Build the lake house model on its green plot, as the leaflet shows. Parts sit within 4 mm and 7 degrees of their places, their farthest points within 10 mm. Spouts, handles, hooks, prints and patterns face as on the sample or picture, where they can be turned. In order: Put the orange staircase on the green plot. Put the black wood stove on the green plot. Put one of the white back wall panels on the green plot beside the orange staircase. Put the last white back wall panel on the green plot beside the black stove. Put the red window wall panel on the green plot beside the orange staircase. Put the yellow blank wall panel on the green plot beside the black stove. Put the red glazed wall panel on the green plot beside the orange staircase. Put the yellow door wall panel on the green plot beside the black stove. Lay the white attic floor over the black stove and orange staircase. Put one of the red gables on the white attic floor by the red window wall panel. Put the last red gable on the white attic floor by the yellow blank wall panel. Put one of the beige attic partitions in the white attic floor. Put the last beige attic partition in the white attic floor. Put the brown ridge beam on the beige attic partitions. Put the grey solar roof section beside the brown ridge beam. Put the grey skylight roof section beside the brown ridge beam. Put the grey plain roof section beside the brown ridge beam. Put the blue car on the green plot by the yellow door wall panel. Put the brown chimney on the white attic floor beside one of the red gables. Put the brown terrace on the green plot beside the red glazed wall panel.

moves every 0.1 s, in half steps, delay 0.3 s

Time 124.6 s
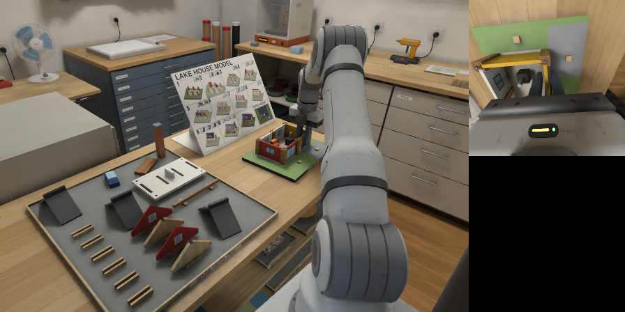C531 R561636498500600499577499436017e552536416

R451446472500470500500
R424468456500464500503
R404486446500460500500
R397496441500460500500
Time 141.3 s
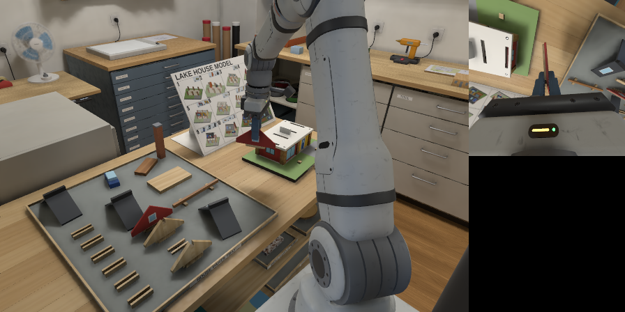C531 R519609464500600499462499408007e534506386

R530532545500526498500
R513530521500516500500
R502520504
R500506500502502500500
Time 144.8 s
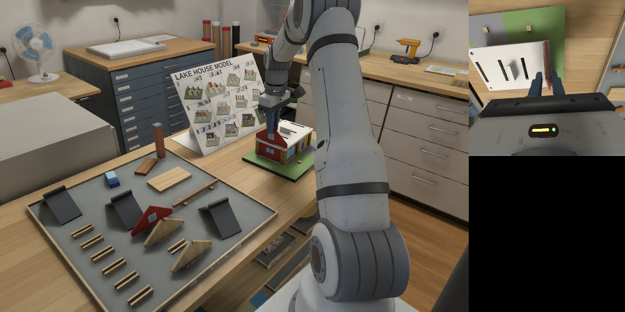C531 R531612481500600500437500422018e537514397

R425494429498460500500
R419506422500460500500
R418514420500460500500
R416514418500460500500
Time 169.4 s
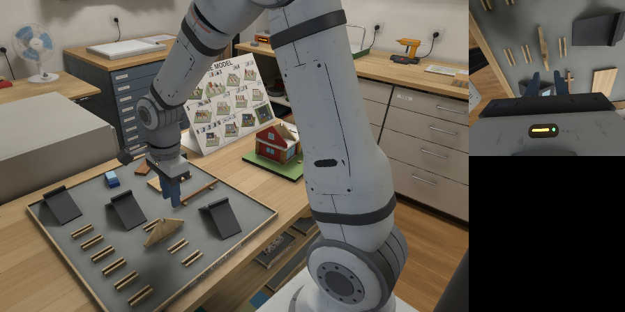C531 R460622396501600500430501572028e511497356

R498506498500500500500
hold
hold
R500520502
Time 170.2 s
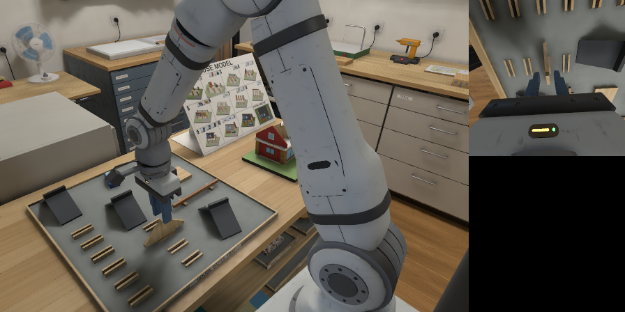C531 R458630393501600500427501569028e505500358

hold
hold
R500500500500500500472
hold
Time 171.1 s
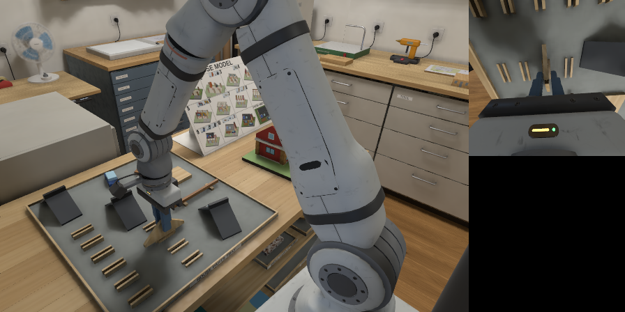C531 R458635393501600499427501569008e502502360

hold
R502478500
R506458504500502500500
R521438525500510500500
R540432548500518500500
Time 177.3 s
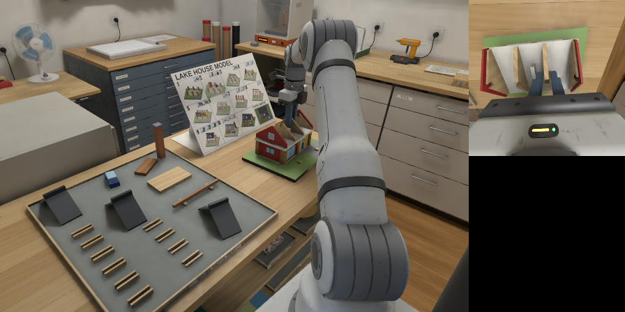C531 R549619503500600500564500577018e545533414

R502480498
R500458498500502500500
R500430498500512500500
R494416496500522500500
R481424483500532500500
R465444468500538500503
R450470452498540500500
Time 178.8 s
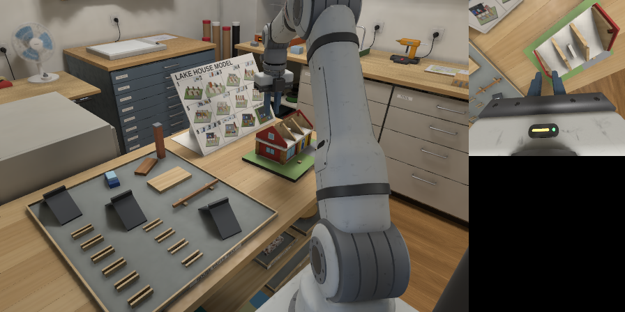C531 R525603481500600500596500529021e534511393

R419526422500538502500
R419524422500538502500
R417524424500538500503
R417526424500538500500
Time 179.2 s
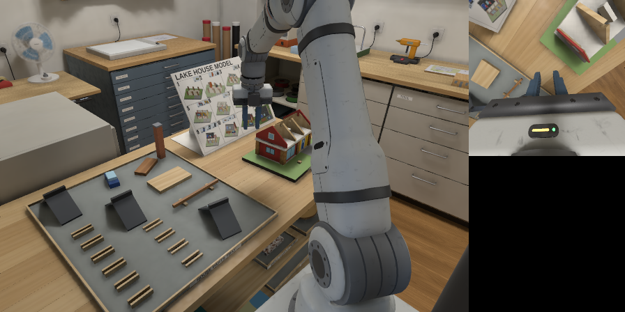C531 R509608466500600499600500502025e528506385

R419526424500538502500
R423530426498538502500
R427536431498540502500
R433546439498540500500
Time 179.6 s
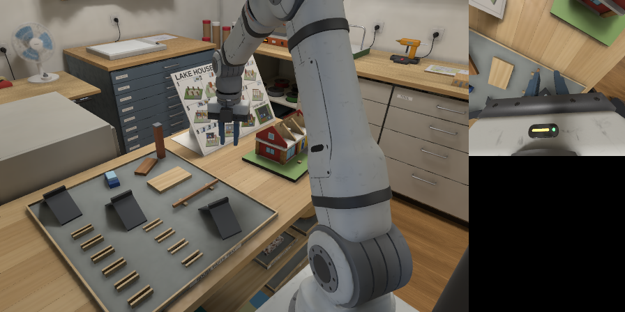C531 R494612452501600500598499479028e523503379

R442556447500538500500
R460568462500536502500
R477574477500534502500
R490562490500526502500
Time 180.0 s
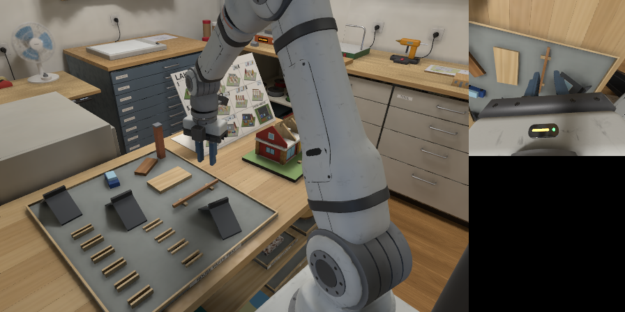C531 R479620438501600499588499453028e516503376

R496544496500518500500
R500522500
hold
hold
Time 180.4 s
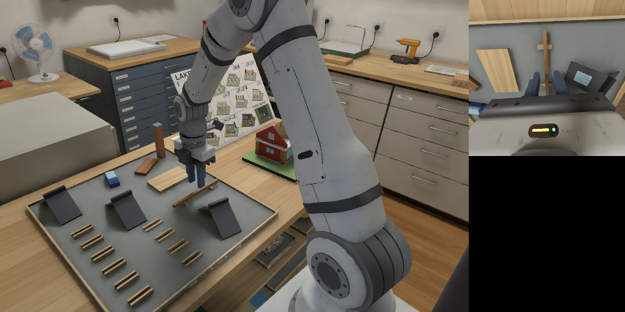C531 R473634432500600499574500433028e509508380

R500498500
hold
hold
R498512500
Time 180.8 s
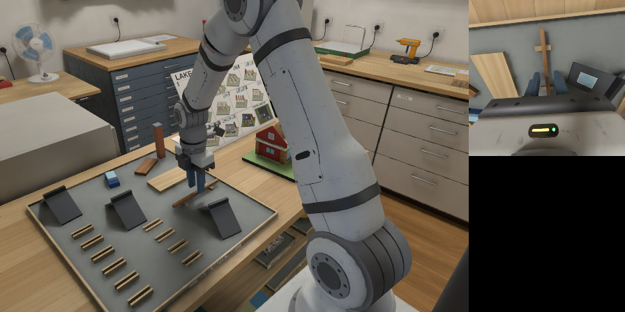C531 R473636432500600499573499431028e508509381

R498524500
R498530502
R500524502
R502514500
hold
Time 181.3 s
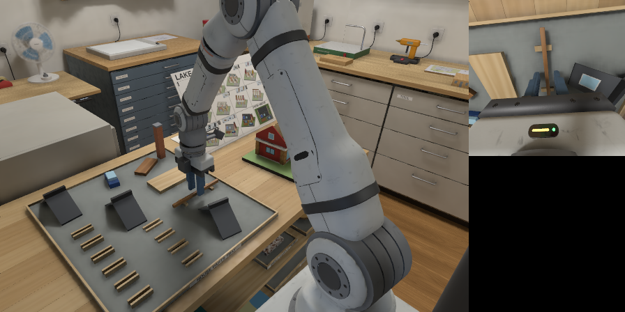C531 R473640432500600499573499431028e507511383

hold
R500498500500500500472
hold
hold
hold
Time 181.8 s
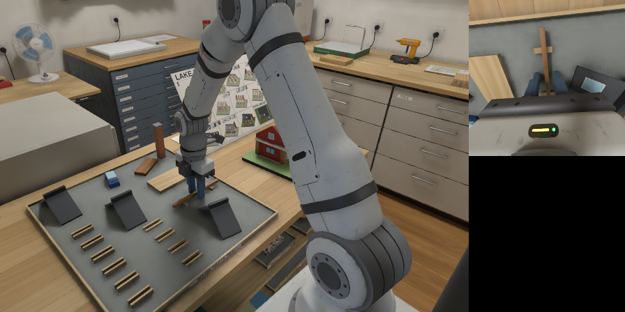C531 R473642432500600499573499431028e506512384

hold
hold
hold
hold
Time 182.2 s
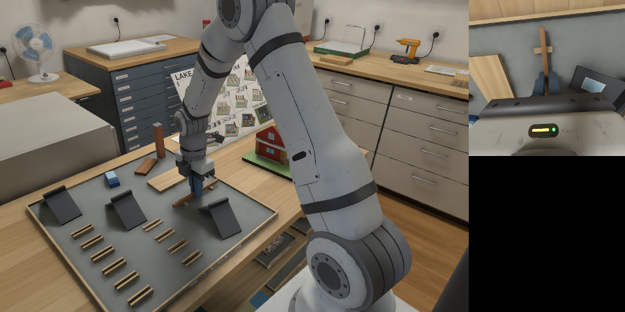C531 R473642433500600499573499431007e506512384

R500480500
R504456504
R523434525
R546428548
R561434569500498500500
R567444577
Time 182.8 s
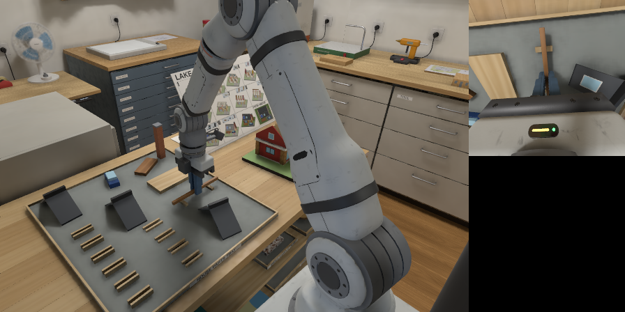C531 R473638433500600499573499431007e508510382

R570452579500498500500
R572452581500498500500
R574454579500498498500
R572454579500498498500
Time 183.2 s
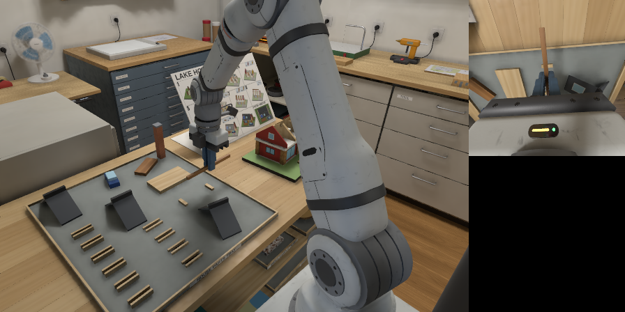C531 R486623447500600499573500432007e519507383

R574456579
R576456580500498500500
R579460576500496500500
R579462576
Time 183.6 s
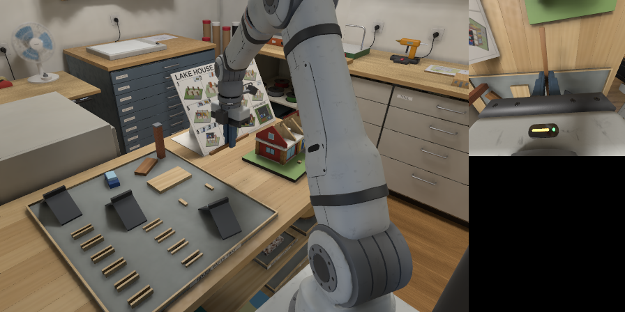C531 R500614463500600499574499433007e526509388

R581464574
R585468574502498498500
R591476568
R595486562500498500500
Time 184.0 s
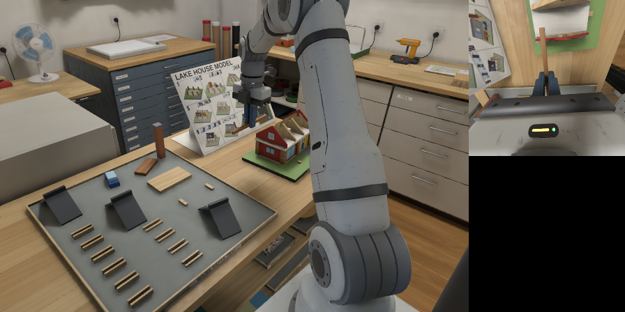C531 R516606479500600499576499435007e532513396

R592504554500498500500
R582522546
R553534528
R525534513
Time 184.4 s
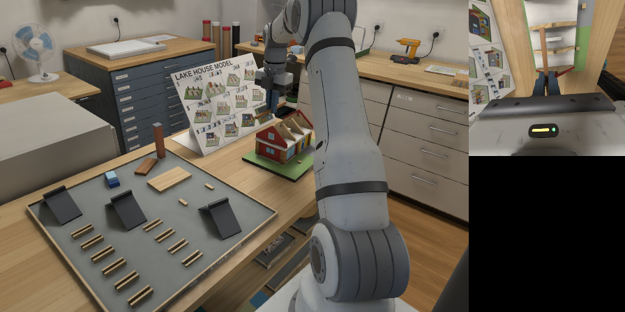C531 R535601493500600499576499436007e540521405

R504520502502498500500
R500506500
R500500498500500500500
hold
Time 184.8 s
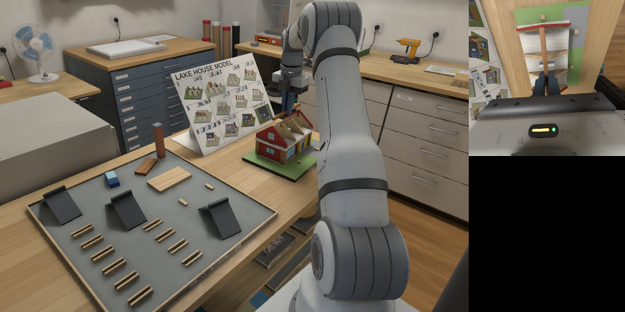C531 R544608498500600499577499436007e543525408

hold
R500504500
R500508500
R500510500
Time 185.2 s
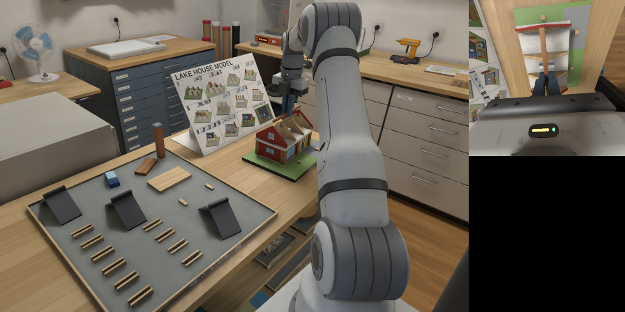C531 R544608498500600499577500436007e543525408

R500506500
R500506500
R500506500
R500508500
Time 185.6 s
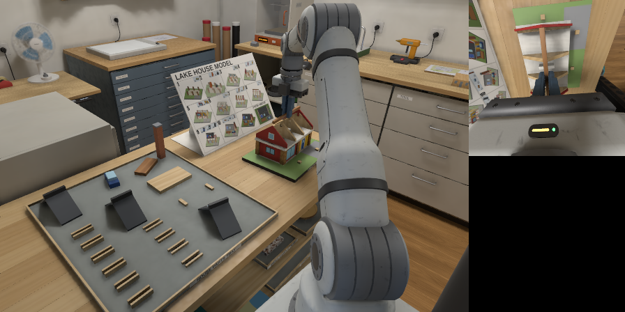C531 R544610498500600499577500436007e543526409

R500508498
R500510498
R500510500
R500512500
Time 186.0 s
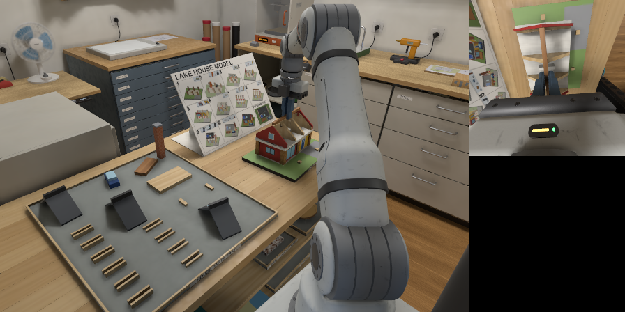C531 R544611498500600499577500436007e543526409

R500512500
R500510500
R500510500
R500510500
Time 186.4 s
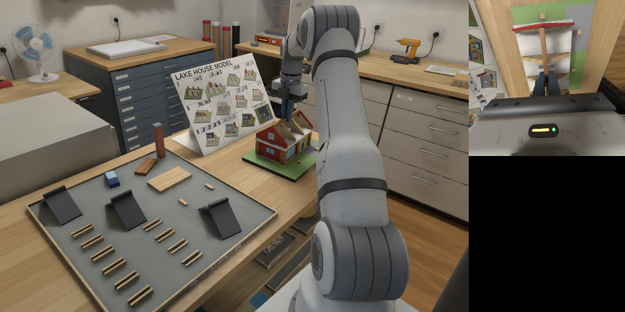C531 R544613498500600499577500436007e543527410

R500510498
R502508498
R502508500
hold
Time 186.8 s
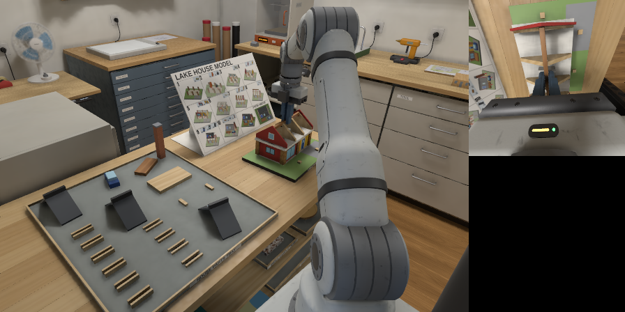C531 R544616498500600499577500436007e543527410

hold
hold
hold
R500500500500500500511
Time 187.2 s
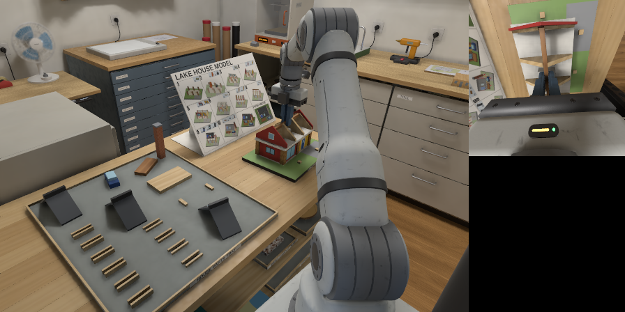C531 R544617498500600499577500436007e543528410

hold
hold
hold
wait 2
R500476498
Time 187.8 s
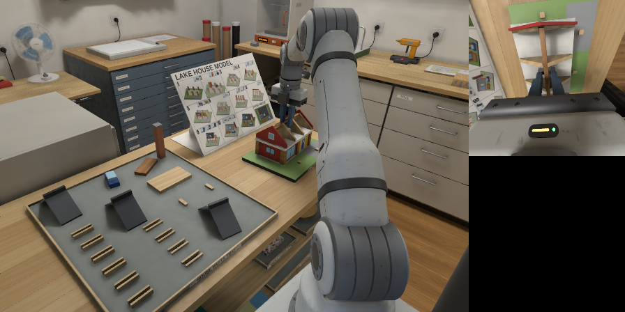C531 R544617498500600499577500436018e543528410

R492456496
R461446480
R424458462
R398474451
R394490447500500500503
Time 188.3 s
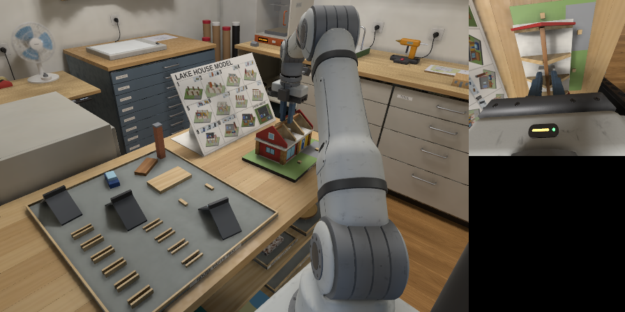C531 R544612497500600499577500436018e543526409

R394500447
R392502447
R390500445
R392500445
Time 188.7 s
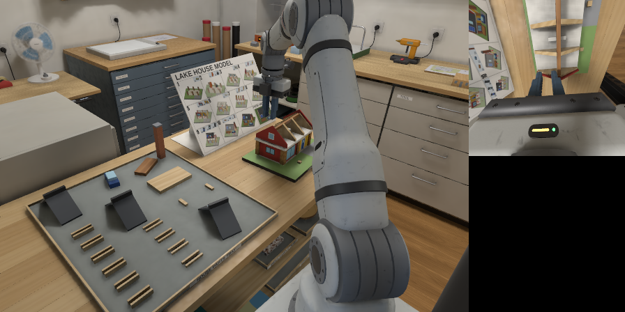C531 R524607487500600499577500436019e533517400

R392502445
R392504447
R392504447500502500503
R392506447
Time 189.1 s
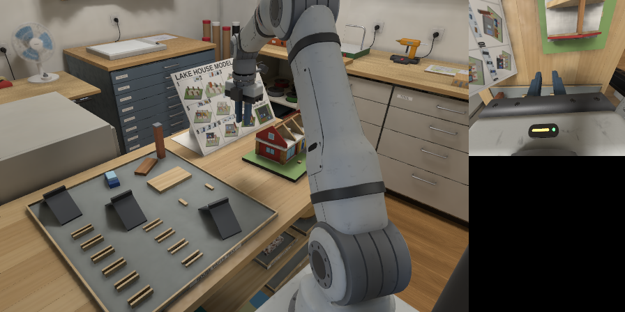C531 R501607476500600500577499436021e524513393

R392504447
R392506447
R394506447
R394508447
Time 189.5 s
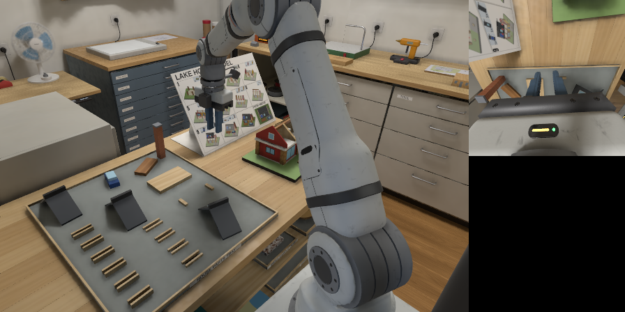C531 R479608466501600500576499436024e514512388

R392508447
R392508447500500502503
R392508447
R392508447
